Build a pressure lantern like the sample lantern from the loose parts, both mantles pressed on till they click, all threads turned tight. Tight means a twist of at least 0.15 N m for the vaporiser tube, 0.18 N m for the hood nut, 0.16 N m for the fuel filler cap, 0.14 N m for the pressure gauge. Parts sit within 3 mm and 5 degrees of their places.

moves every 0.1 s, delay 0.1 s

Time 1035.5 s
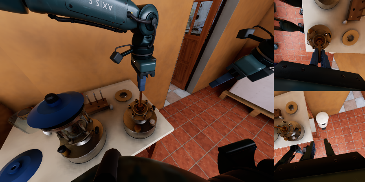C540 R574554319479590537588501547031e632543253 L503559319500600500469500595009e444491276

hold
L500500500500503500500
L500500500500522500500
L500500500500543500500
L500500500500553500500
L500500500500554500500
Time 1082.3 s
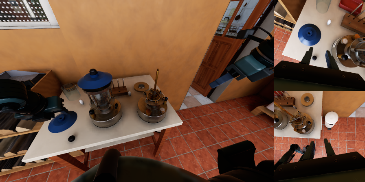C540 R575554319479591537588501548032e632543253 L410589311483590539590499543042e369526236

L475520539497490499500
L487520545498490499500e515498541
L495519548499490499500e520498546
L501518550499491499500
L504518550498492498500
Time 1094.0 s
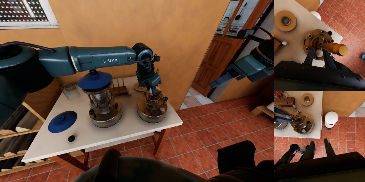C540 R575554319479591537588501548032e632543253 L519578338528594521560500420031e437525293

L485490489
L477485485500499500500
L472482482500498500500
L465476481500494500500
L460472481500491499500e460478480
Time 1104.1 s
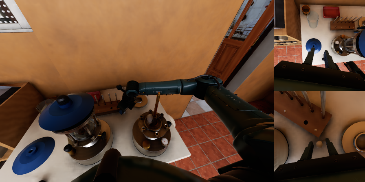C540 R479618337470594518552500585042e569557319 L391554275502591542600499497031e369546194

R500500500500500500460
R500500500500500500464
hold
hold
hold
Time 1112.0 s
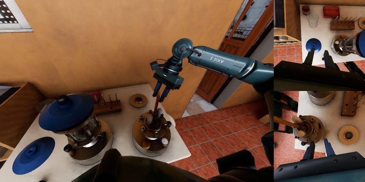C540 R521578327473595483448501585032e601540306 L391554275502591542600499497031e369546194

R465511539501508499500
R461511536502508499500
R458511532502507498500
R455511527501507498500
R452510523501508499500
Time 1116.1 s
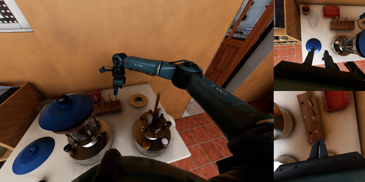C540 R466598354477597494476500597007e545545321 L391554275502591542600499497031e369546194

R503472498
R507469494
R518468486500499500500
R530471478500497500500e539484500
R536473474499497500500
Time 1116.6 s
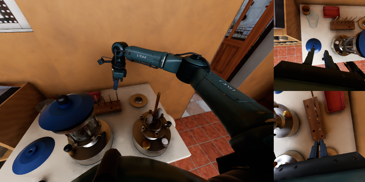C540 R472582350477597494475500597007e555537322 L391554275502591542600499497031e369546194

R537473473499497500500
R536474473499497500500
R537475473500497500500
R537475473500497500500
R538475472
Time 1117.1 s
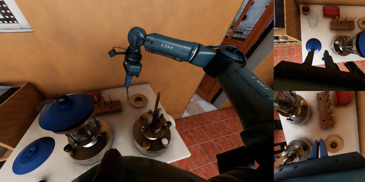C540 R491568335476597493470499596007e577531318 L391554275502591542600499497031e369547194

R539478471499498499500
R540482470499497499500
R540488470499497500500
R541494470499497500500
R541501470499497500500e538503474
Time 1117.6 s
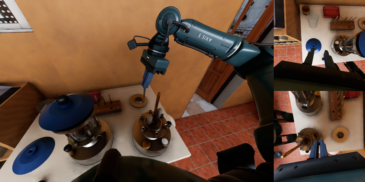C540 R512559320476597492467500594007e597531308 L391554275502591542600499497031e369547194

R538505472500497500500
R529506478
R520505485499499499500
R510503493499499499500
R503501498
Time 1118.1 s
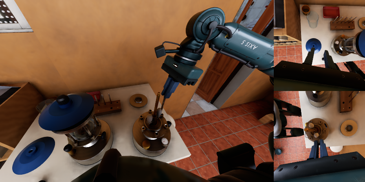C540 R528561308477597491463500593007e610533298 L391554275502591542600499497031e369546194

hold
hold
hold
R500505500
R500510500500501499500
R500511500
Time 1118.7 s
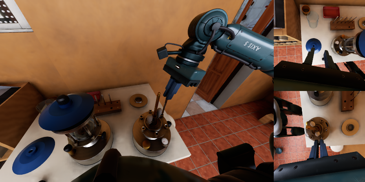C540 R528563308477597490463500593007e610534298 L391554275502591542600499497031e369546194

R500509500
R500505500
hold
hold
R500503500
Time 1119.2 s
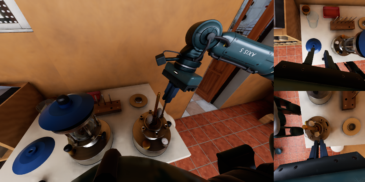C540 R528566308478597491464500593007e610535297 L391554275502591542600499497031e369546194

R500506500
R501507500
R501506500
R500504500
hold
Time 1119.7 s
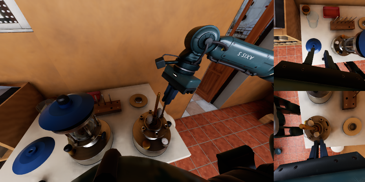C540 R528568308478597491464500593007e611536297 L391554275502591542600499497031e369546195

hold
R500503500500500500518
hold
R500502500
hold
hold
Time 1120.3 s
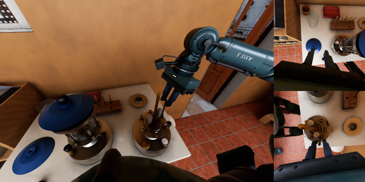C540 R528569308478597491464500593025e611536297 L391554275502591542600499497031e369546194

hold
hold
hold
R500490500500500500504
R499480500
R490476505500502500500
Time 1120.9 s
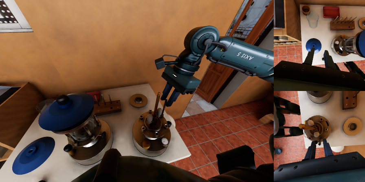C540 R528566308478597491464500593029e610534298 L391554275502591542600499497031e369546194

R479478513500504500500
R468492520500505500500e471489523
R460507524500506500500e466494525
R456515527500507500500e463498525
R455516528500507501500
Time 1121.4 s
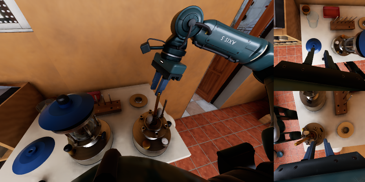C540 R513561317477597493472500596029e594530310 L391554275502591542600499497031e369546195

R455516527500507501500
R456517527500507500500
R456518527501507500500
R457519527501507501500
R457520526501507501500
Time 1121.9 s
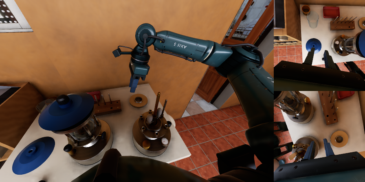C540 R489570332477597496484501599029e572532319 L391554275502591542600500497031e369546194

R457522526501507501500
R458525526500507500500
R460526526500507500500
R462527524501507501500
R465525522501506501500
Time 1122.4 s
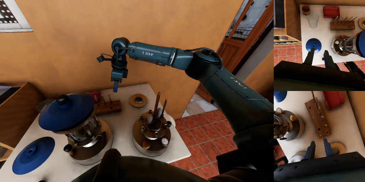C540 R467582345476597498497501600029e549537322 L391554275502591542600500497031e369546194

R473521517500505500500
R482515512501503500500
R491508506501502501500
R497503502
hold
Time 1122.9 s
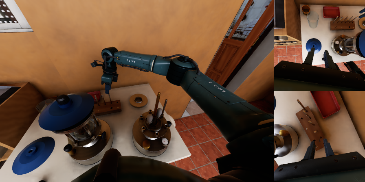C540 R457590352476597501503500600029e539540320 L391554275502591542600499497031e369546194

hold
hold
R499507501
R499515501500499499500
R499519501
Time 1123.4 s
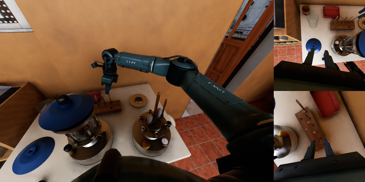C540 R456593352476597501503500600029e538542320 L391554275502591542600499497031e369546194

R499517501
R500510500
hold
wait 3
R500500500500500500471
hold
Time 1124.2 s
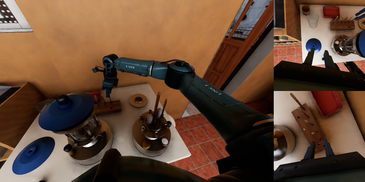C540 R456598352476597501502500600029e538544320 L391554275502591542600499497031e369546194

hold
hold
hold
hold
hold
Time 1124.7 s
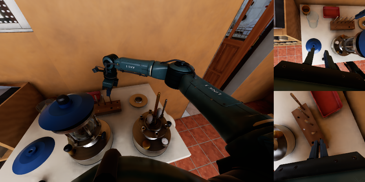C540 R456598352476597501502500600007e538544320 L391554275502591542600499497031e369546194

hold
R500490500
R501479500
R506471501500499500500
R514469503500497500500
R529473505500494500500
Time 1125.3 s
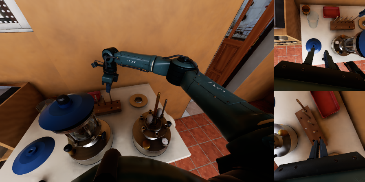C540 R459587353476597500500500600007e540539320 L391554275502591542600499497031e369546194

R544479507500491500500
R552482508500489501500
R552482507500488500500
R552482502500488500500
R551482497500488500500
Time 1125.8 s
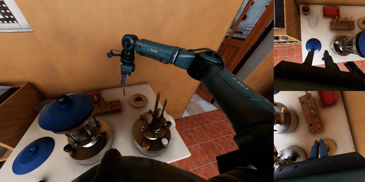C540 R485577355476597496481499598007e563536321 L391554275502591542600499497031e369546194

R551482491500489500500e543493492
R550482486500489499500e542492489
R548483479500488499500e542494486
R546484474500488500500
R544484470500489500500
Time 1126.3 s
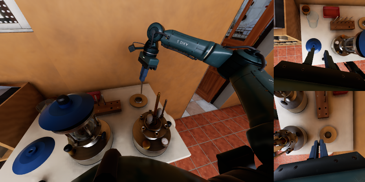C540 R511567347477597492461499592007e587533314 L391554275502591542600499497031e369546194

R542485467499489499500
R541485465499489499500
R540486464499488500500
R535488459500487500500
R528490454500487499500
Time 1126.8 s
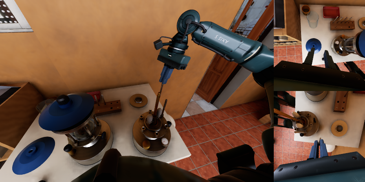C540 R532560327480597487442499582007e606533302 L391554275502591542600499497031e369546194

R514495449499487499500e521499480
R502499447499486500500e512498487
R490503449499487500500e503497496
R483506453499489500500
R483506463499492500500
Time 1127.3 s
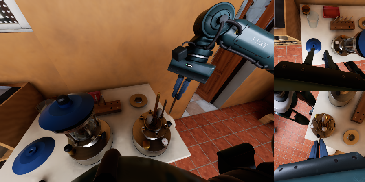C540 R533560301484597483425499566007e611532296 L391554275502591542600499497031e369546194

R487504475499495500500
R493502487
hold
hold
hold
R499500500
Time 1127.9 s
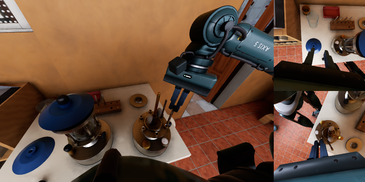C540 R530561294485597481422500563007e609532298 L391554275502591542600499497031e369546194

hold
hold
hold
R500505500500499499500
R499510501
R499511501
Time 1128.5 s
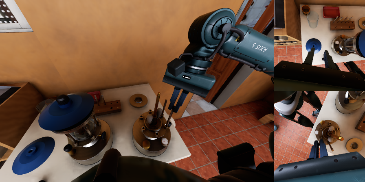C540 R529563294486597481422501562007e609532299 L391554275502591542600499497031e369546194

R500509500
R500506500
hold
hold
hold
R500502500
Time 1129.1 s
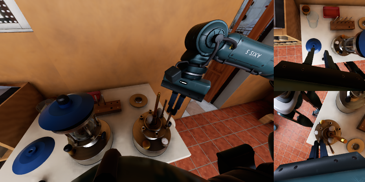C540 R529566294486597481422500562007e609534299 L391554275502591542600499497031e369546194

R500505500
R500507500
R500507500
hold
hold
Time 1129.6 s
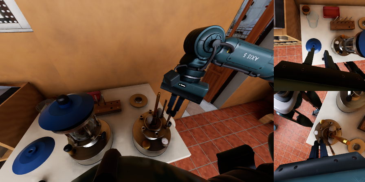C540 R529568295486597481422500562007e610535299 L391554275502591542600499497031e369546195

hold
R501503500500500500518
hold
hold
hold
hold
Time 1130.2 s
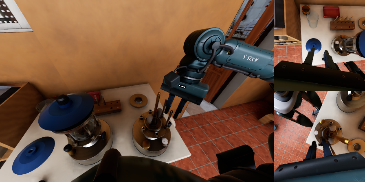C540 R529569294486597481422500562025e610535298 L391554275502591542600499497031e369546194

hold
hold
hold
hold
hold
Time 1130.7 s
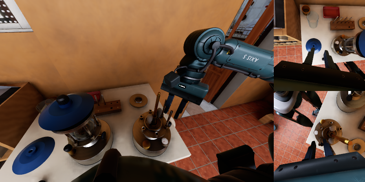C540 R529569294486597481422500562025e610535298 L391554275502591542600499497031e369546194

R500490500 L501503509500503500497
R501481500500501500500 L503507519499506500500
R505479503500508501500 L505512531498509501500
R511483507499516501500 L507515539498511501500
R517490510498523502500 L510516544498513501500
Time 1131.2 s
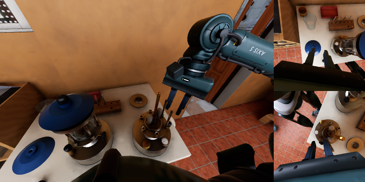C540 R531562295483597483427500568025e612533296 L393557285506591540599500487028e367541203

R521497511498527502500 L512517546498514501500
R523500512499529503500 L515518546498515501500
R522499512499529503500 L517518545498515501500e501482543
R522498512499529502500 L520518543498515501500
R523497513500529502500 L523518542498515501500
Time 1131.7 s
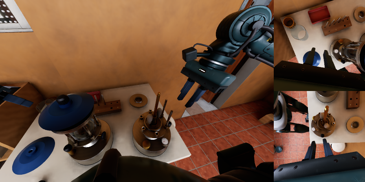C540 R542560301472596491470499595025e623536280 L400567309514593533592500461028e367531226

R523497513500530503500 L527520540498515501500
R523496513500530503500 L529519538499514501500
R524496513500529503500 L532518536499514502500
R524495513501529503500 L534518534499515502500
R524495513501529502500 L537518532498515502500e523498545
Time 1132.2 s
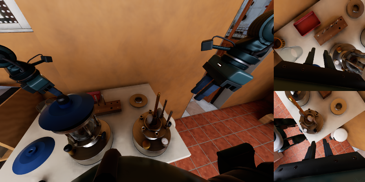C540 R555558308466594509524499597025e629540264 L415577330519595524578500438028e374529251

R524496513501529502500 L538518529498514501500e525499542
R525496514501529503500 L540517527499514502500
R525495514502529503500e504505485 L542517524499514502500
R524495513502528502500e503505489 L541516521499514502500
R522496511502526501500e501504491 L538515518499513501500
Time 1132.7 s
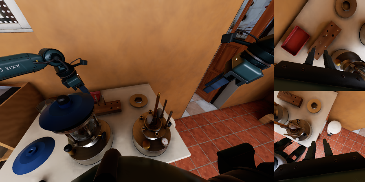C540 R568555316472592529571500570025e631542255 L436586344521597515559500419028e390530273

R518497508501521501500e501502493 L530511514500510501500
R513498506501514501500e500501496 L521507510500506501500
R506499503501507500500e500500498 L510504505500503500500
Re500500499
R500500500
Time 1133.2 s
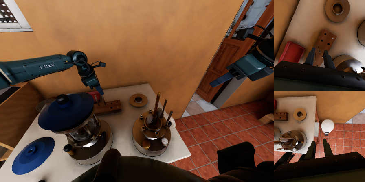C540 R575554319480591537588500548025e631542253 L448590350522597511547500412028e398532280

L500499500
R500500500
hold
hold
hold
hold
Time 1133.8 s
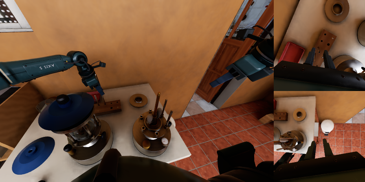C540 R575554319480591537588499548025e632542253 L448590350522597512548500412028e398532280

L499500499
hold
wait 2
L499506499500500501500
L499512498
L499515498
